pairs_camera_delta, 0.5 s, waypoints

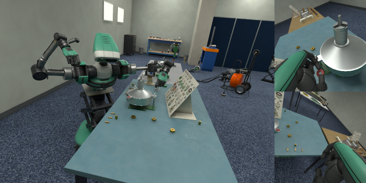R -399 -156 1062, 10 94 33, 70 17 -69, 15, tips 17 26 106, 17 68 107, 7 43 74, -10 40 66, -21 39 59. L 150 -36 1327, -38 83 40, 17 -36 92, 7, tips 18 -31 107, 18 -62 108, 6 -44 65, -10 -42 58, -22 -41 52. Base. Camera 598, 8 -93 -37

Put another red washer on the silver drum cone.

R: position x=+0 y=+0 z=+0 rotation rx=+0.1 ry=+0.0 rz=+0.0 grip=+1 thumb thumb_x=+0 thumb_y=+0 thumb_z=+0 index index_x=+0 index_y=+0 index_z=+0 middle middle_x=+0 middle_y=+0 middle_z=+0 ring ring_x=+0 ring_y=+0 ring_z=+0 little little_x=+0 little_y=+0 little_z=+0 | L: position x=-5 y=+22 z=-75 rotation rx=-0.4 ry=+1.2 rz=+0.3 grip=-7 thumb thumb_x=+0 thumb_y=-2 thumb_z=-1 index index_x=+1 index_y=+5 index_z=-2 middle middle_x=+0 middle_y=+0 middle_z=+1 ring ring_x=+0 ring_y=+0 ring_z=+0 little little_x=+0 little_y=+0 little_z=+0 | base forward=+0 left=+0 turn_left=+0.0
